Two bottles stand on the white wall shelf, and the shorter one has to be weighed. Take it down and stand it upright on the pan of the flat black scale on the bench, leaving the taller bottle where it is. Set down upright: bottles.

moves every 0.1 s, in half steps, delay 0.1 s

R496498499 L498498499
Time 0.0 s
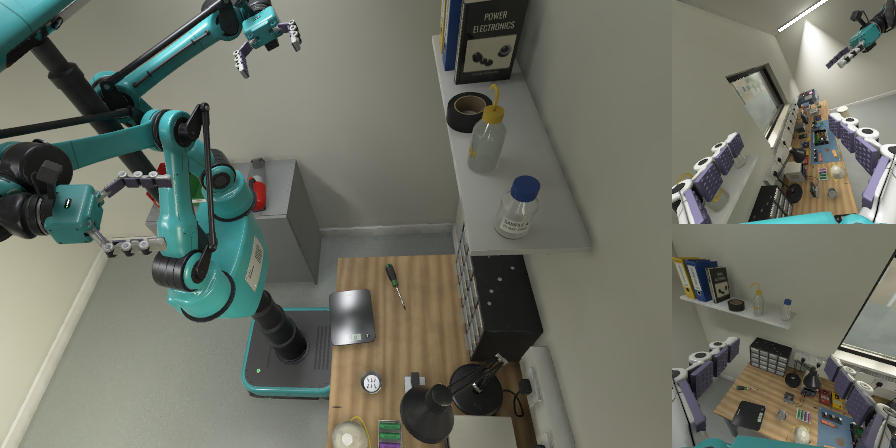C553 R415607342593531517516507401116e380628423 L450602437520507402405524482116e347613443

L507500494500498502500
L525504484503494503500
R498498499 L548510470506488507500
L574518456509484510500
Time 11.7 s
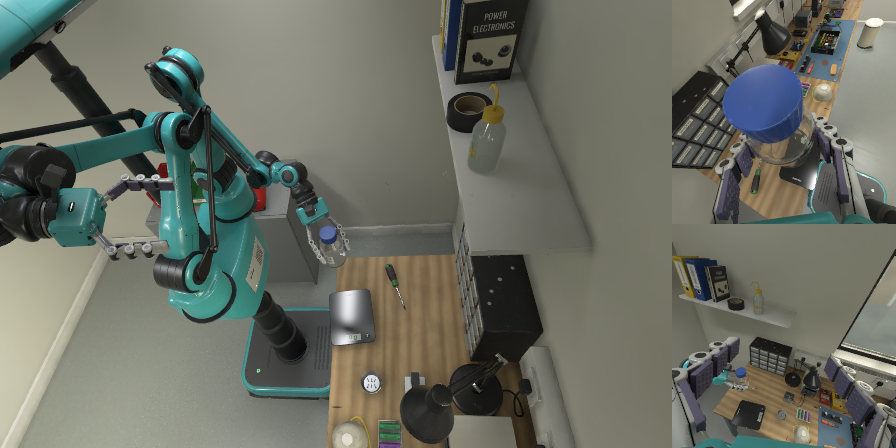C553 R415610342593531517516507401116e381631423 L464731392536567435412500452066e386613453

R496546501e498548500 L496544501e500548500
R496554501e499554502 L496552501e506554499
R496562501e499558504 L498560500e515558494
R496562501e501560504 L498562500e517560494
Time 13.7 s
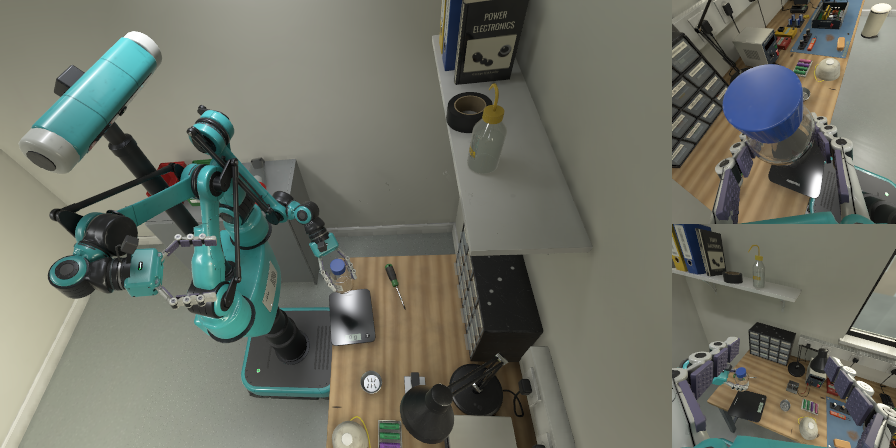C553 R415657342593531517516507401116e381676424 L464777392536567435412500452066e389658452

R496554501e498558500 L497554503e500558500
R496554501e498558500 L496552501e500558500
R498554500e498558500 L498554500e500558500
R498554500e498558500 L498552500e500558500
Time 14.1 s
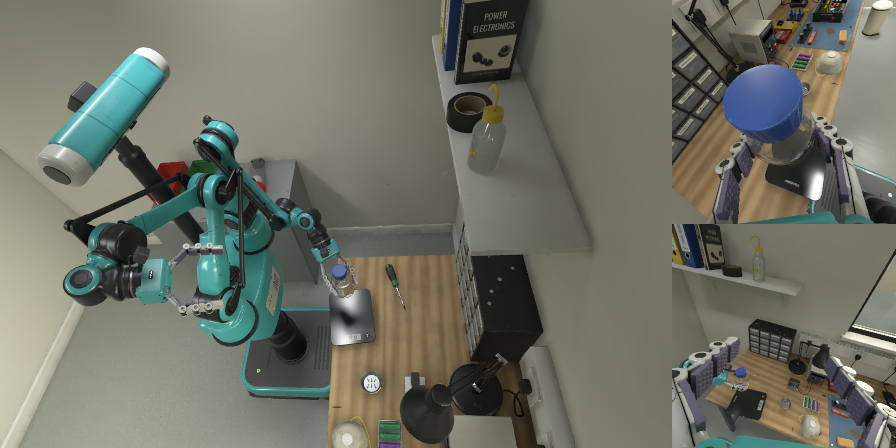C553 R415666342593531517516507401116e381686423 L464786392536567435412500452066e388667452

R496556501e498558500 L498554500e502558500
R496556501e500558500 L498554500e504558499
R496554501e500556500 L498552500e500558500
R496554501e498556500 L498552500e500556500
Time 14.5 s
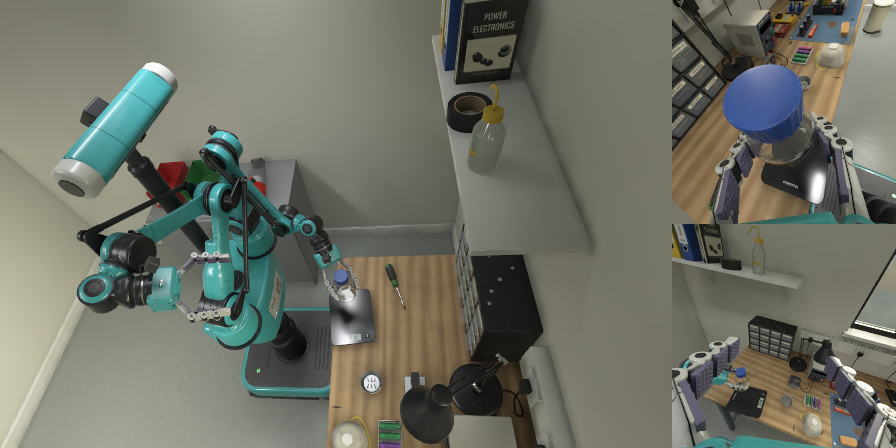C553 R415675342593531517516507401116e381695424 L464795392536567435412500452066e389677452

R496554501e498556500 L496552501e502556500
R496554501e498556500 L496552501e500556500
R496554501e498556500 L498554500e504558499
R498552500e498556500 L498552500e500556500
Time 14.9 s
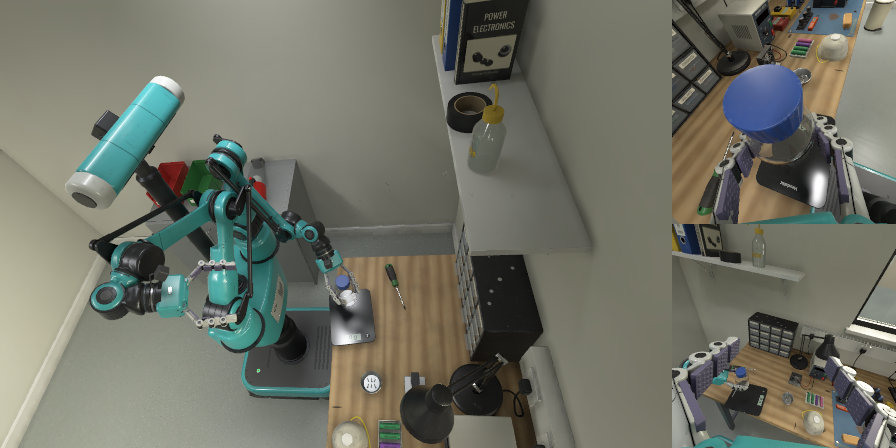C553 R415685342593531517516507401116e381704424 L464806392536567435412500452066e389686452

R498552500e498556500 L498552500e500556500
R498554500e498556500 L498552500e500556500
R496554499e500556500 L496552501e500556500
R496554499e500556500 L498552500e500556500
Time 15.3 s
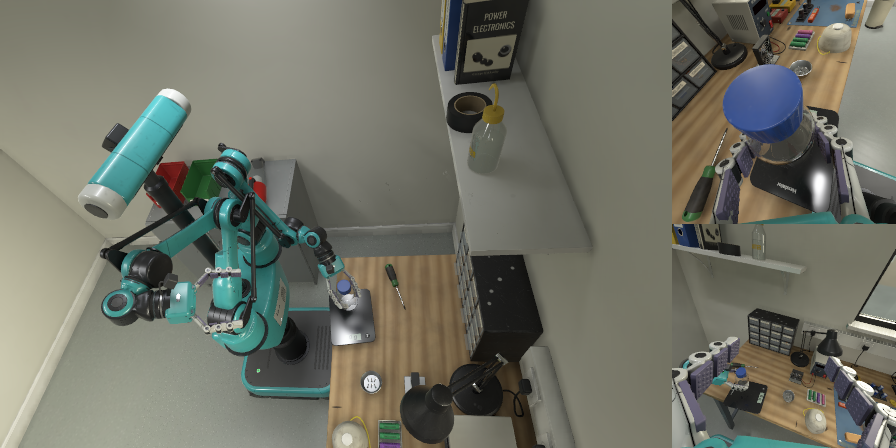C553 R415693342593531517516507401116e381713424 L464813392536567435412500452066e389694452

R496554501e500556500 L498552500e498556500
R496550501e498554500 L498548500e496554501
R496544501e498552499 L499542502e489552505
R496536501e497548495 L499534502e479548507
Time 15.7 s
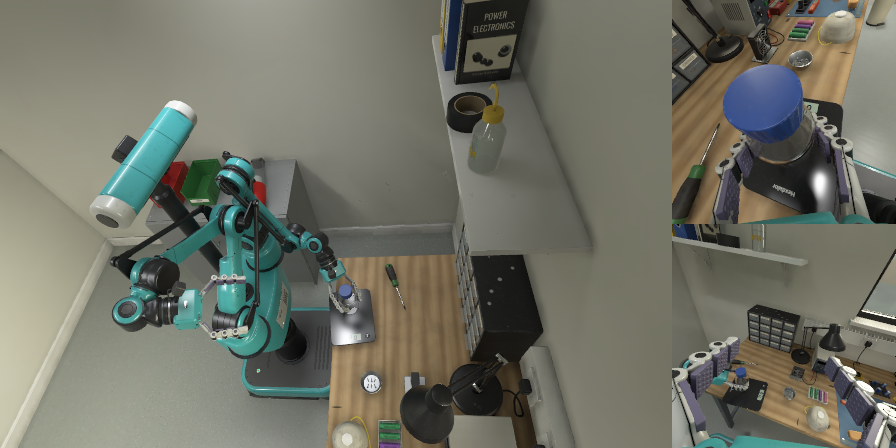C553 R415701342593531517516507401116e381721423 L464822392536567435412500452066e388703453

R496526501e497538497 L496526501e485538506
R496518501e498526499 L496518501e494526501
hold
hold
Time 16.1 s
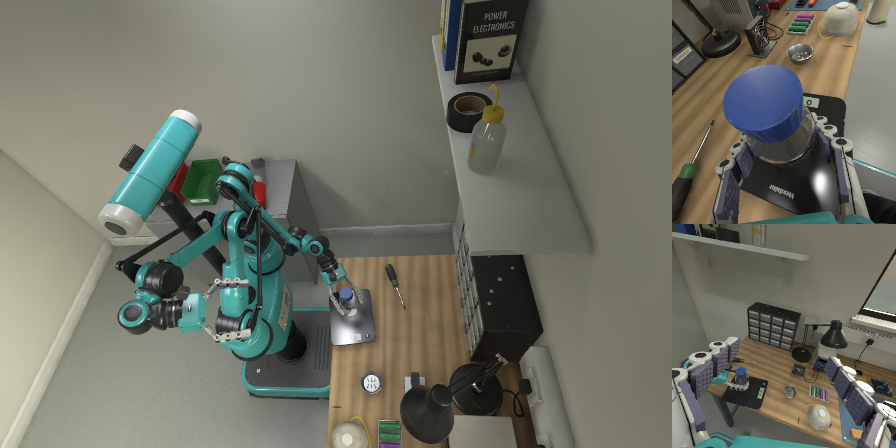C553 R415705342593531517516507401116e381726423 L464826392536567435412500452066e385708453

hold
R498500500
hold
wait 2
L498498500
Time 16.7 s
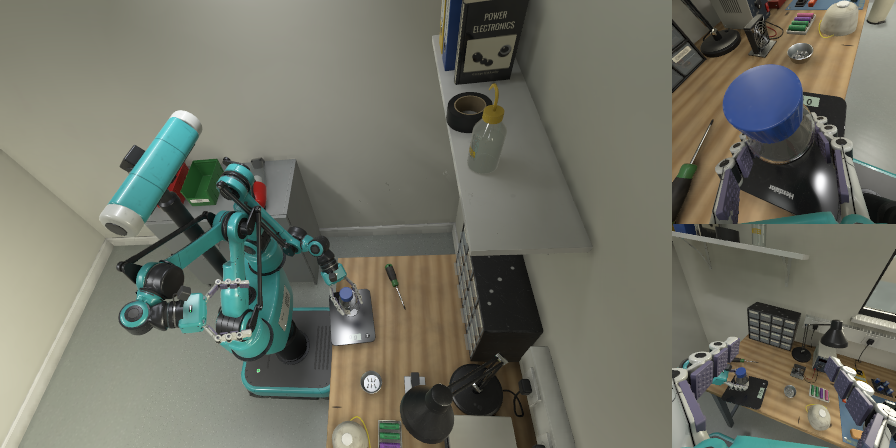C553 R415705342593531517516507401116e380726423 L464826392536567435412500452066e386708453

L498502500
L498506500
L496508501
L496508501
L496508501
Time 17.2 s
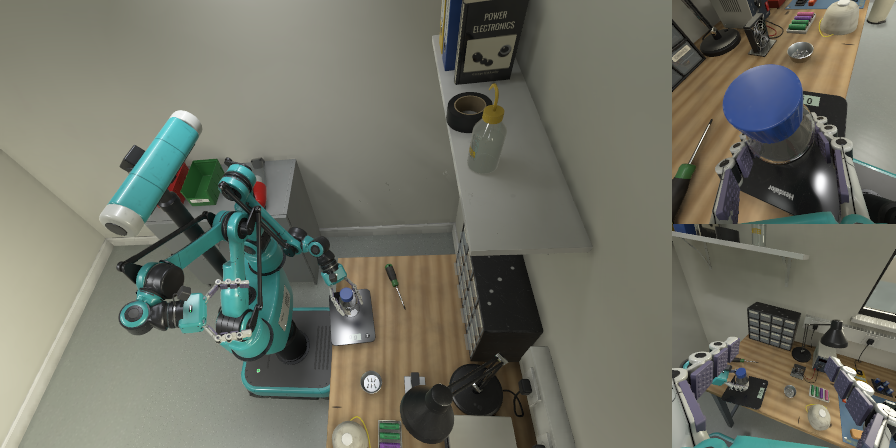C553 R415705342593531517516507401116e381726423 L464827392536567435412500452066e388709452

L496508501
L496510501
L496510501
L498508500
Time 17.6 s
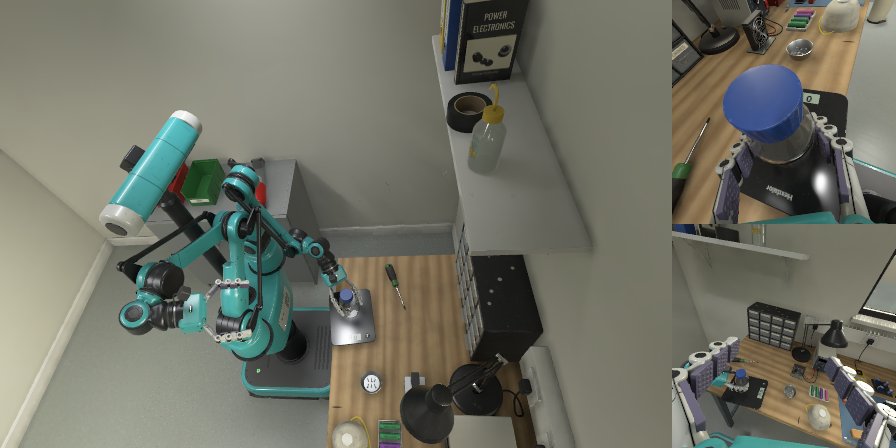C553 R415705342593531517516507401116e381726423 L463829392536567435412500452066e391710451

L498506500
L498504500
L498504500
L498504500
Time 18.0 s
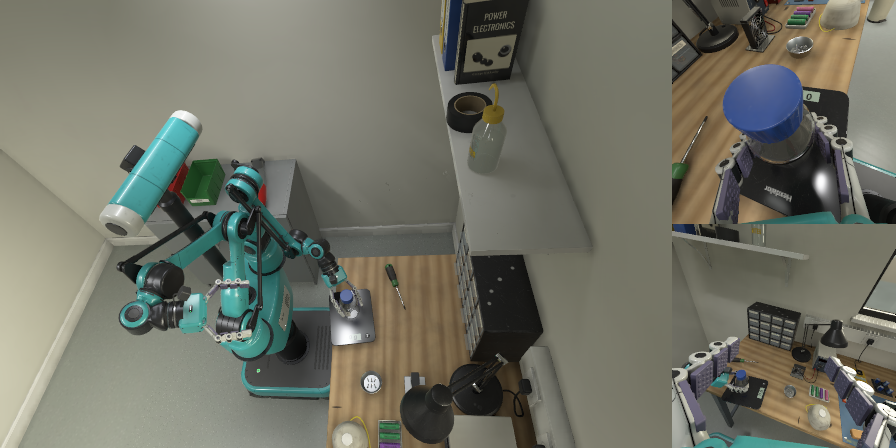C553 R415705342593531517516507401116e381726423 L463831392536567435412500452066e394710451

L498504500
L498504500
L498496500
hold
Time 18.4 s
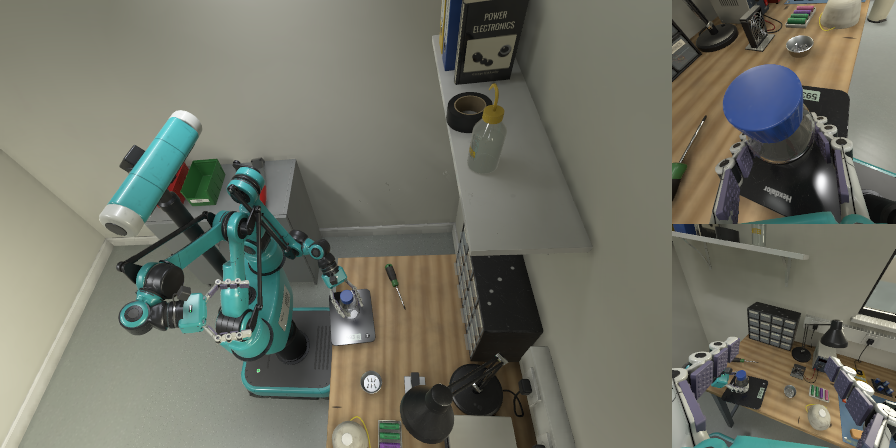C553 R415705342593531517516507401116e380726423 L463831392536567435412500452066e394710450

hold
hold
hold
hold
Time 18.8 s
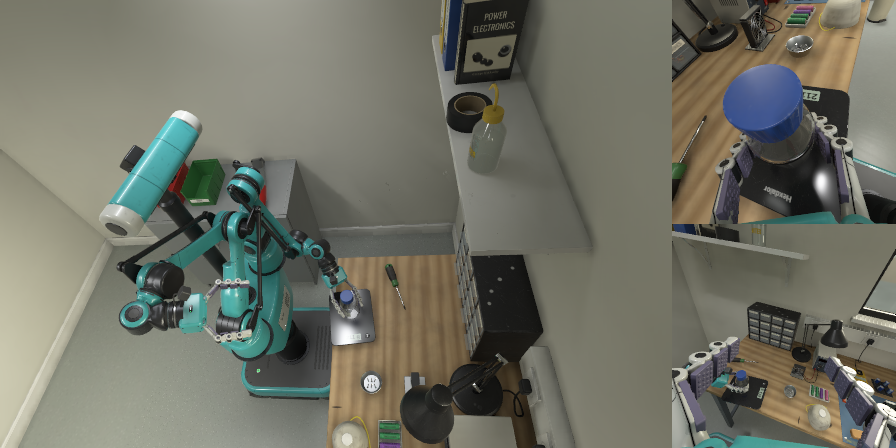C553 R415706342593531517516507401116e381726423 L464831392536567435412500452066e394710450

L498498500500500500540
L498498500500500500540
L498498500500500500540
L498496500500500500530
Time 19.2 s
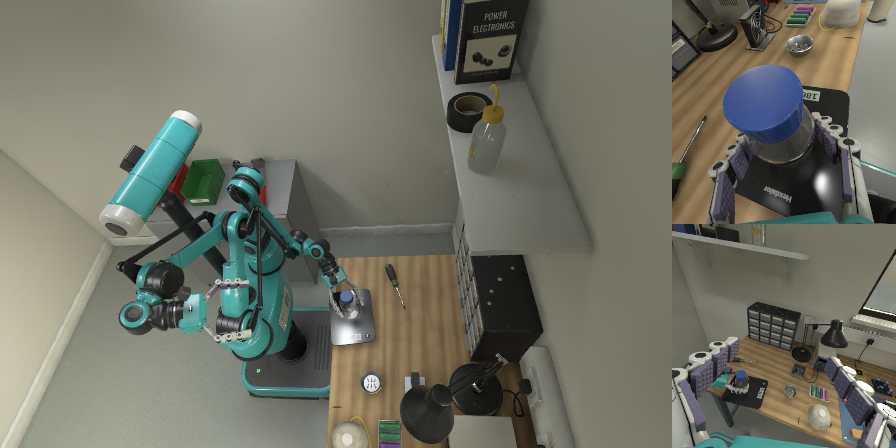C553 R415705342593531517516507401116e381726423 L463831392536567435412500452098e394710450

hold
hold
L498498500
hold
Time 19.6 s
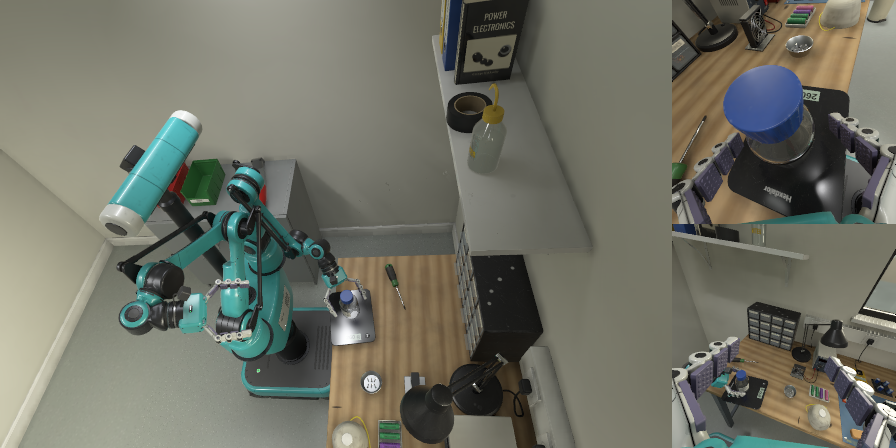C553 R415706342593531517516507401116e380726423 L463831392536567435412500452116e394710450

L497494503
L493486512
L487472522
L479454534
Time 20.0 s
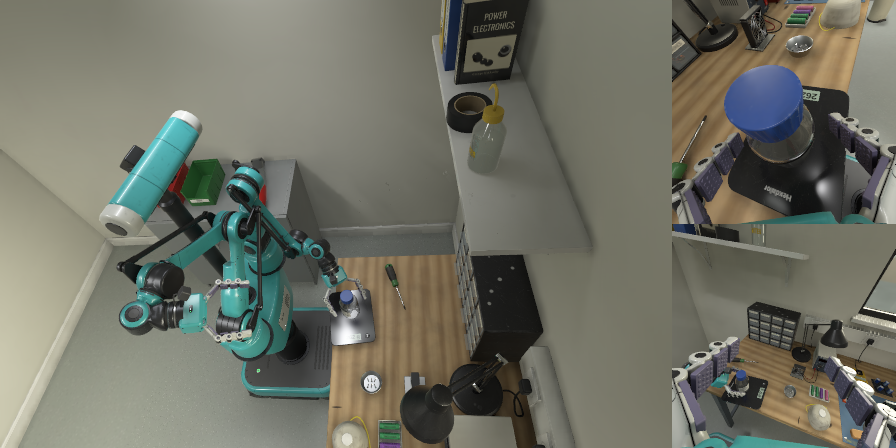C553 R415706342593531517516507401116e380726423 L463831393535567435412500452116e391709452

L473436543
L469420553
L468408555
L466400555
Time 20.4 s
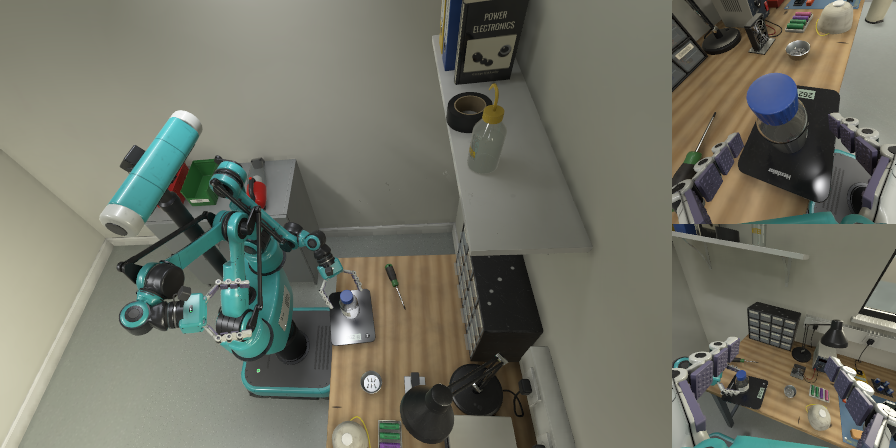C553 R415706342593531517516507401116e380726423 L459819401535567435412500452116e369707459

L469402553
L473414543
L481434531
L488460517
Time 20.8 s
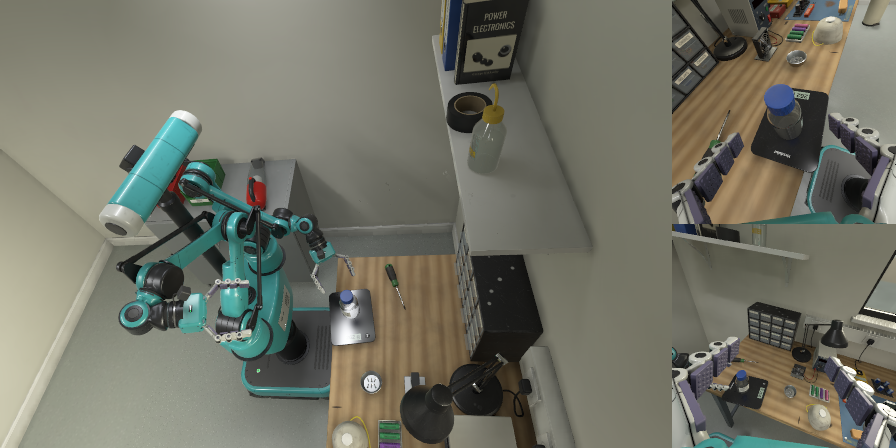C553 R415705342593531517516507401116e380726423 L455806408535568435412500452116e344712463

hold
hold
hold
hold
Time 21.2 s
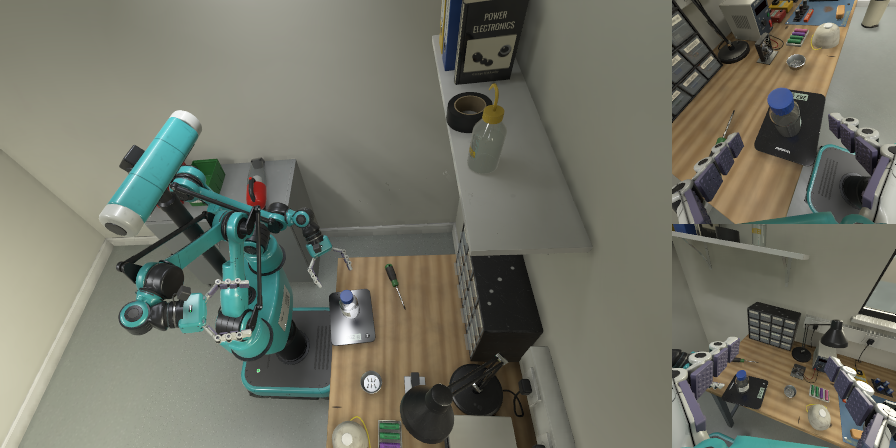C553 R415705342593531517516507401116e380726423 L454803409535567435412500452116e340713463

hold
hold
hold
hold
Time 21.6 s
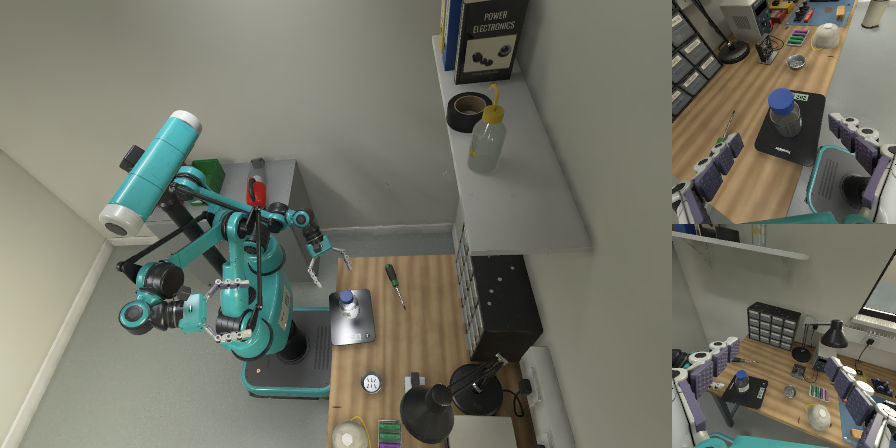C553 R415705342593531517516507401116e380726423 L454803409536567435412500452116e340713463

hold
hold
hold
hold
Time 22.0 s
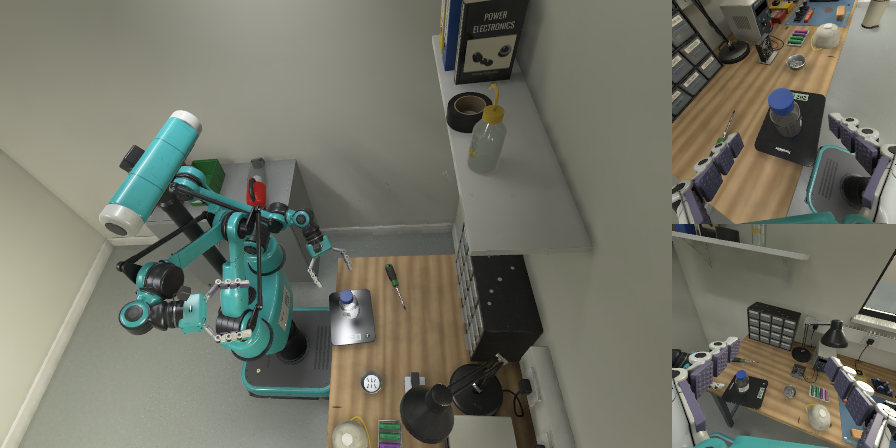C553 R415705342593531517516507401116e380726423 L454803409536567435412500452116e340713463

done
